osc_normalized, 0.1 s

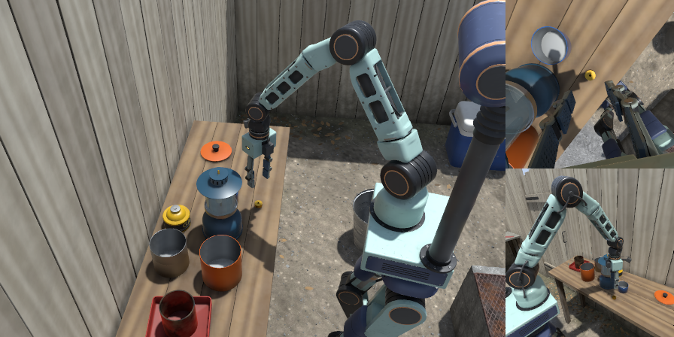R 469 -132 145, 1 0 -100, -52 -85 0, 55. Base. Camera 147 981 1236, 22 -71 -67, -96 -29 -1

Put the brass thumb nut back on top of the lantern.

[-0.005, 0.000, -0.105, 0.000, 0.000, 0.000, 0.20, 0.000, 0.000, 0.000]
